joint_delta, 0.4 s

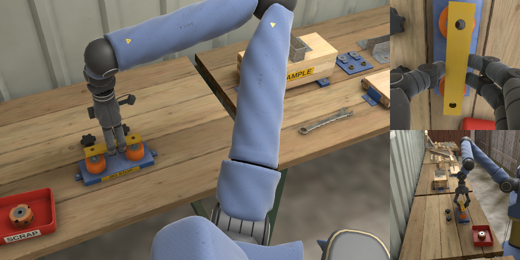R joints 6 129 3 129 -71 35 8, 475 -519 103, 0 0 -100, -58 81 0, 24, tips 0 -23 176, 15 24 178, -15 24 178. Torso joints 459. Base. Camera 63 290 1035, 14 -69 -71, -98 -20 0

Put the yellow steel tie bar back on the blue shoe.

R496497497499502496489485t500520492i500484495m500483494 B500500500
